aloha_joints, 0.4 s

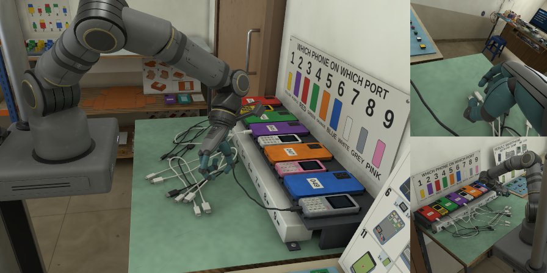R joints 50 46 54 102 113 -92 5, 425 -181 82, 20 -32 -93, -86 -52 -1, 16, tips 14 20 91, 14 59 92, 5 37 62. Torso joints 565. Base. Camera 297 -776 502, 14 88 -46, 99 -15 1
[0.872, 0.801, 0.940, 1.773, 1.966, -1.607, 0.091, 0.19, 0.014, 0.020, 0.091, 0.014, 0.059, 0.092, 0.005, 0.037, 0.062, 0.565, 0.000, 0.000, 0.000]

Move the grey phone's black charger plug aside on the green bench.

[0.818, 0.823, 0.931, 1.743, 2.219, -1.717, 0.410, 0.19, 0.014, 0.020, 0.091, 0.014, 0.059, 0.092, 0.005, 0.036, 0.062, 0.565, 0.000, 0.000, 0.000]
